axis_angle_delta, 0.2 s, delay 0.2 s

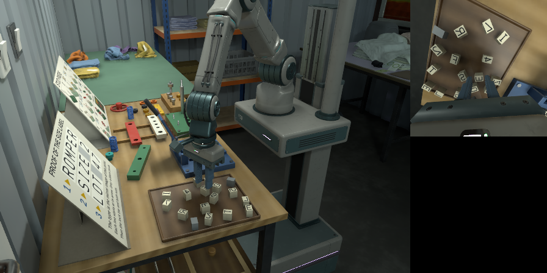R 488 303 53, 0 0 -100, 40 -92 0, 29. Base. Camera 760 981 569, -34 -82 -46, -92 39 -1

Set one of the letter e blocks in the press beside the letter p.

position: -0.1 -0.1 -0.7; rotation: 0.31 -0.38 0.87 0.2
base: 0.0 0.0 0.0
